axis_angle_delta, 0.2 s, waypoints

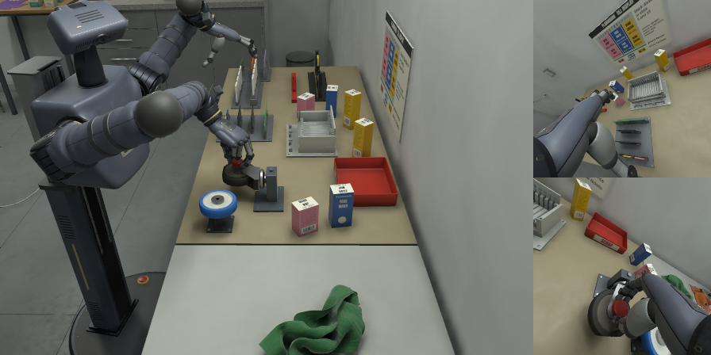R 428 32 114, 0 0 -100, 99 -15 0, 25, tips 13 26 124, 24 65 125, 5 67 125, -10 43 56, -22 42 51. L 346 293 301, 0 0 -100, -79 -61 0, 96, tips 15 36 106, 21 -129 107, 4 -130 108, -13 -131 104, -31 -125 83. Base. Camera 776 -1053 801, -20 81 -55, 98 22 -3

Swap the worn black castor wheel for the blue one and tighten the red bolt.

right position: 0.1 -0.1 0.0; rotation: 0.00 0.00 1.00 26.7; gripper: 1.0; thumb: 0.3 2.2 -0.7; index: -0.2 -1.1 -0.3; middle: 0.0 -1.1 -0.4; ring: 0.0 0.0 0.0; little: 0.0 0.0 0.0
left position: 0.0 -0.1 0.0; rotation: 0.98 0.15 0.13 0.1; thumb: 0.0 0.1 0.0; index: 0.0 0.0 0.0; middle: 0.0 0.0 0.0; ring: 0.0 0.0 0.0; little: 0.0 0.0 0.1
base: 0.0 0.0 0.0
